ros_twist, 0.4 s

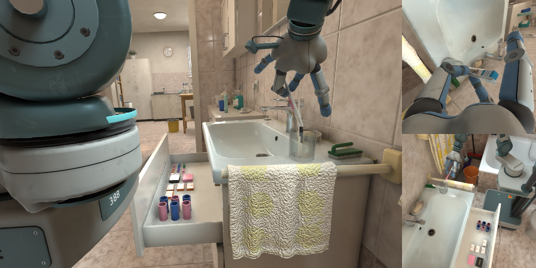R 543 244 977, 17 70 -69, 81 30 50, 5, tips 0 -11 157, 106 0 152, 0 13 157, -106 0 152. Camera 300 -293 995, 2 97 -22, 100 -3 -5

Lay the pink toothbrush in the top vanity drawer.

twist: {linear: {x: -0.009, y: 0.006, z: 0.000}, angular: {x: 0.00, y: 0.00, z: -0.02}}
gripper: {position: 0.000}
thumb: {thumb_x: 0.000, thumb_y: 0.000, thumb_z: 0.000}
index: {index_x: -0.009, index_y: 0.000, index_z: 0.005}
middle: {middle_x: 0.000, middle_y: 0.000, middle_z: 0.000}
ring: {ring_x: 0.009, ring_y: 0.000, ring_z: 0.005}
